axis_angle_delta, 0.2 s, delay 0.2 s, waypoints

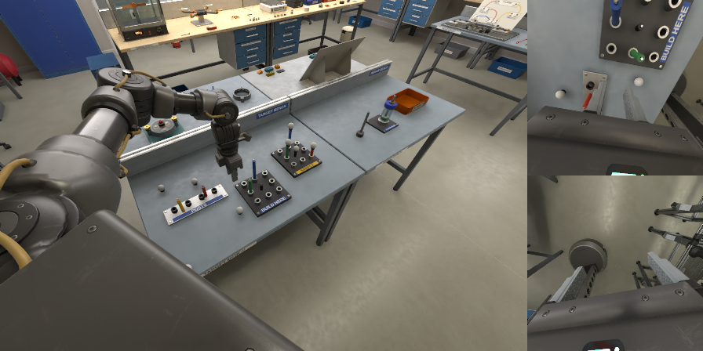R 390 -498 374, 0 0 -100, 0 -100 0, 110. L 533 435 143, 0 0 -100, -46 -89 0, 32. Base. Head 32 49. Camera 117 41 777, 56 35 -75, 52 -85 0

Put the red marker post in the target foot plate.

right position: 0.0 0.0 0.0
left position: -4.7 7.7 -1.0; rotation: 0.00 0.00 1.00 2.5
base: 0.0 0.0 0.0
head: -1.0 0.0
